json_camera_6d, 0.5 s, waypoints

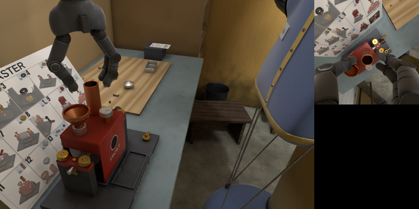R -163 -59 521, -1 84 55, 84 -29 45, 55, tips 0 -40 176, 15 37 178, -15 38 178. Camera 1293, 3 -84 -55
{"arm": {"position": [-0.163, -0.059, 0.521], "rotation": [-0.537, -0.469, 0.701, 0.843, -0.286, 0.455], "gripper": 0.055, "thumb": [0.000, -0.040, 0.176], "index": [0.015, 0.037, 0.178], "middle": [-0.015, 0.038, 0.178]}}

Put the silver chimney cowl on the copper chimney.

{"arm": {"position": [-0.157, -0.104, 0.551], "rotation": [-0.502, -0.483, 0.717, 0.865, -0.268, 0.425], "gripper": 0.055, "thumb": [0.000, -0.040, 0.176], "index": [0.015, 0.038, 0.177], "middle": [-0.015, 0.038, 0.178]}}
